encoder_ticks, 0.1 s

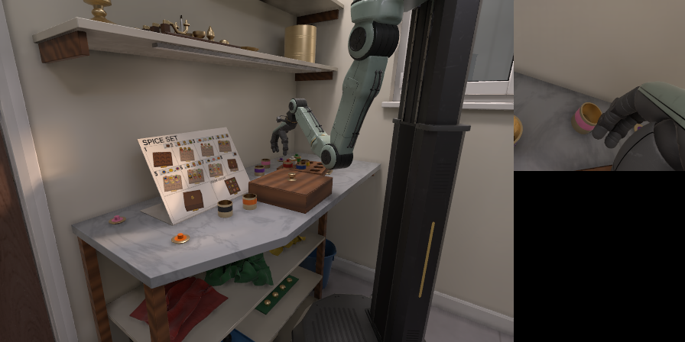R joints 63 13 115 1 -91 -2, 345 -472 121, 0 0 -100, 49 -87 0, 71, tips 20 11 148, 31 100 150, 9 101 150, -13 48 79. Torso joints 665. Base. Camera 383 941 402, 6 -96 -27, -100 -6 0
2768,2191,3360,2064,1014,2022,71,20,11,148,31,100,150,9,101,150,-13,48,79,665,0,0,2048

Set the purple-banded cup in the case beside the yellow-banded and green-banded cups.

2693,2193,3343,2054,1032,2043,71,20,10,148,31,101,150,9,102,150,-13,48,80,665,0,0,2048
